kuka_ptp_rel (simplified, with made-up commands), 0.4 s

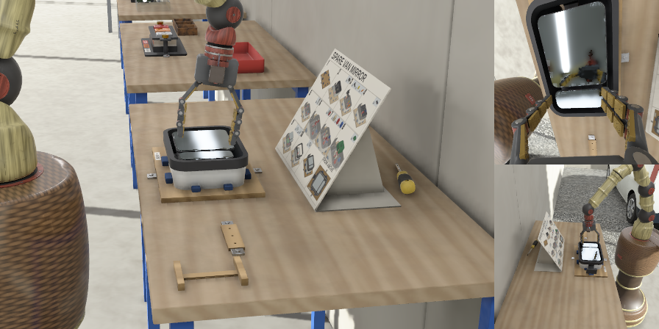R joints 2 20 9 112 -1 50 116, 502 -23 118, -18 -1 -98, 87 -46 -16, 104. Torso joints 229. Base. Camera -339 -1538 658, 50 80 -33, 85 -53 1

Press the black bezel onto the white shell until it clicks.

PTP_REL {A1 -0.06, A2 -0.04, A3 -0.02, A4 0.00, A5 0.07, A6 0.07, A7 0.14}
GRIP(131.5)
